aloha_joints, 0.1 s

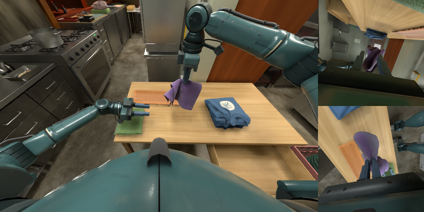R joints 95 28 -81 88 94 -102 -22, 492 -113 1079, -1 0 -100, -99 13 0, 7. L joints 34 44 -54 92 135 -49 -89, 447 61 929, 5 -98 -18, 100 5 -1, 38. Torso joints 424. Base. Head 0 49. Camera 108 0 1349, 66 0 -75, 0 -100 0
[0.598, 0.770, -0.941, 1.606, 2.354, -0.859, -1.552, 0.34, 1.658, 0.492, -1.414, 1.537, 1.645, -1.777, -0.379, 0.07, 0.424, 0.000, 0.000, 0.000, 0.001, 0.851]

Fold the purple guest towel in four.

[0.596, 0.764, -0.937, 1.597, 2.361, -0.873, -1.561, 0.34, 1.660, 0.487, -1.412, 1.524, 1.651, -1.786, -0.428, 0.04, 0.424, 0.000, 0.000, 0.000, 0.002, 0.851]
